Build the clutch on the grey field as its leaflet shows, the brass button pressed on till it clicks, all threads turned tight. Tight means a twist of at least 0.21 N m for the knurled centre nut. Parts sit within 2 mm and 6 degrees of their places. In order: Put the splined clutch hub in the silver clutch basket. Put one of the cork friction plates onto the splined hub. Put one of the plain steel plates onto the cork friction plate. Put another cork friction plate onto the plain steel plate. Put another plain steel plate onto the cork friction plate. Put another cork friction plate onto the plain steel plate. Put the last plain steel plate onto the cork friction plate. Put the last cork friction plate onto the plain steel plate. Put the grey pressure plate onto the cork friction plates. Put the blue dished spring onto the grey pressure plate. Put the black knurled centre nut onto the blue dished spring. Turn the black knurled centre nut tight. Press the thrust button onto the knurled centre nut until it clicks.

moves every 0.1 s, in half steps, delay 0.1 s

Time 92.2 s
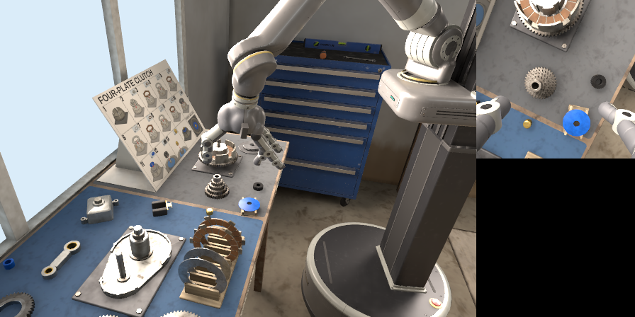C530 R502611435489598518599509512110t500431676i530624657m500565678r470621660e573491477

R499488402464510498500t500501500i500502499m500502500
R495490401464510498500
R491492401462510499500
R487494401462512499500r500501499
R485496399464514498500
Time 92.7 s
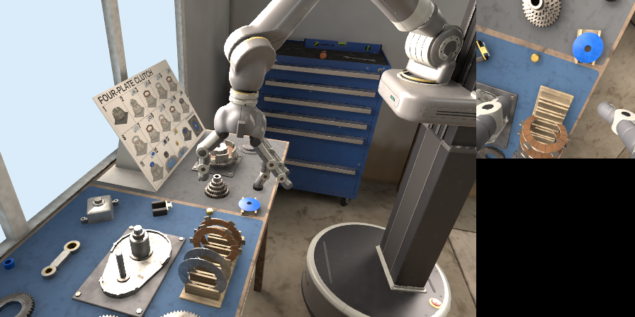C530 R502607407491599486600509499108t500433676i530625657m500564678r470624658e570494480

R481498398464514498500
R477500400464512498500r500502498
R474502404464512498500
R474506410466514498500
R475508420470512498500
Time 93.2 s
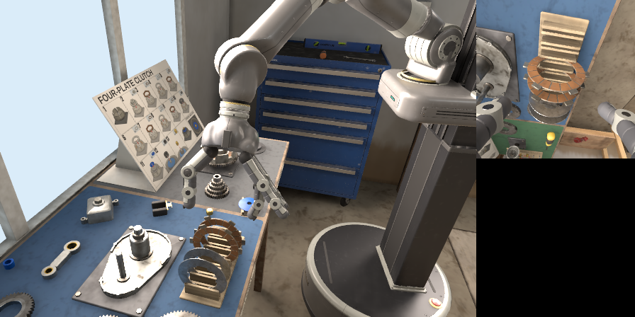C530 R496606379490590457599504485108t500433676i530624658m500564678r470623659e564506477

R480506442478508499500
R486506465486506499500
R493504483492504501500
hold
hold
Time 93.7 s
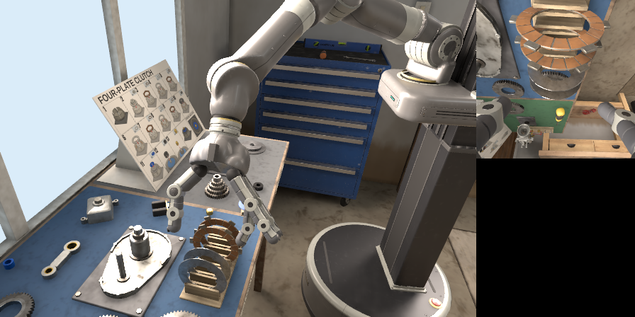C530 R492607365487581443597499477108t500433676i530624658m500564678r470623659e560516475

hold
R500530496500500504500
R500558494501500508500
R500570494501500508500
R498562494502500506500
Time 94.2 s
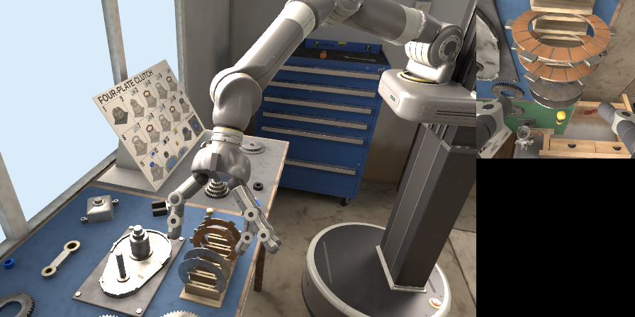C530 R492614364485581443597502477108t500433676i530624658m500565678r470623659e560519474

R500554498
R500540500
R500526500
R500512500
R502504500
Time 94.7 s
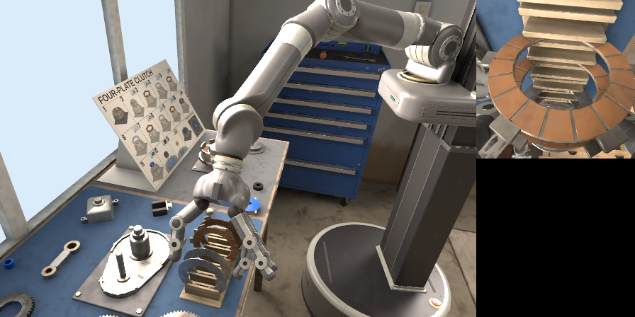C530 R491627363483581444597505477108t500433676i530624658m500565678r470623659e559527471

hold
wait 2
R500500500
Rt500508500m500492500r500502498
Rt500512500m500489500
Rm500489500
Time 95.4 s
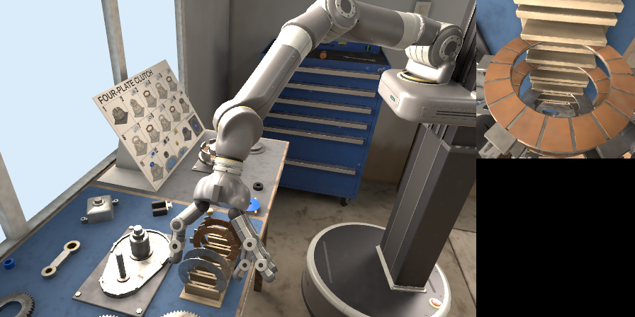C530 R492627363483581444597505477097t500438676i530624658m500559678r470622659e559527471

Rt500499500m500498500r500502498
Rt500501500i500497503m500494500r500499501
Rt500501500i500493506r500495504
Rt500506500i500491507m500493500r500493505
Rt500507500i500492506m500493500r500493505
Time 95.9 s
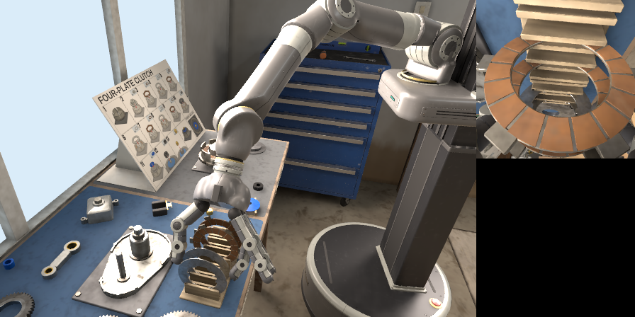C530 R492627363483581444597505477094t500439676i530618663m500556678r470617664e559527471

Ri500494505r500492506
Ri500492505r500492505
Rr500492505
R502484502r500496503
R502456504502498500500i500495503r500495503
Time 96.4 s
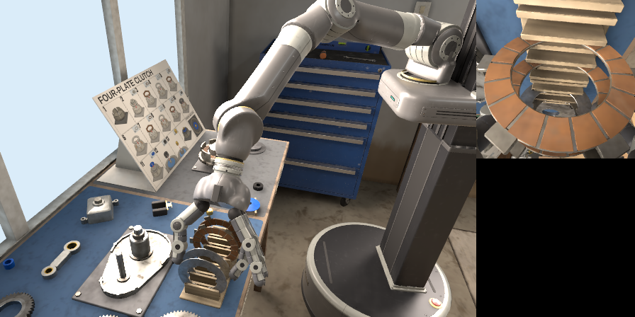C530 R492627363483581444597505477093t500440676i530607670m500556678r470606670e559527471

R503428508506498500500i500494503r500497502
R509412515510498501500m500492500r500500499
R514406523516496499500i500496502r500500499
R518404533522496500500r500499500
R519406543526494500500r500496502
